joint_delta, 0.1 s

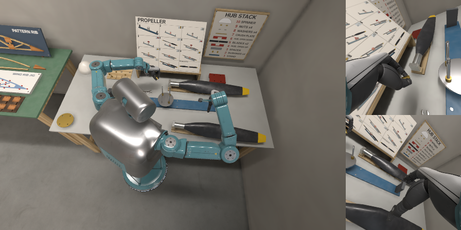R joints 93 66 -44 119 85 -97 34, 452 -293 355, 0 0 -100, 97 26 0, 96, tips 15 -12 123, 21 106 124, 4 106 125. L joints 87 57 -79 109 67 -56 45, 549 198 168, -1 -20 -98, -96 26 -4, 3, tips 18 -33 125, 16 -57 126, 7 -45 63. Torso joints 273. Base. Camera -152 -368 1199, 41 23 -88, 55 -83 4

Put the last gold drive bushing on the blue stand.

L529483499505564480319497t501486496i502514495m500500500 B500500500
